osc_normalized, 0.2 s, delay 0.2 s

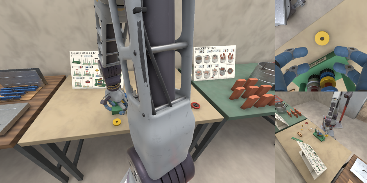R 608 -160 91, -1 -1 -100, 98 18 -1, 48, tips 18 -32 131, 18 32 131, -18 32 131, -18 -32 131. Head -56 37. Camera 283 118 530, 45 -66 -60, -82 -57 0

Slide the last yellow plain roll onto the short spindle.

[0.002, 0.013, -0.062, 0.000, 0.006, 0.020, 0.24, 0.000, 0.000, 0.000, 0.000, 0.000, 0.000, 0.000, 0.000, 0.000, 0.000, 0.000, 0.000, 0.000, 0.000]
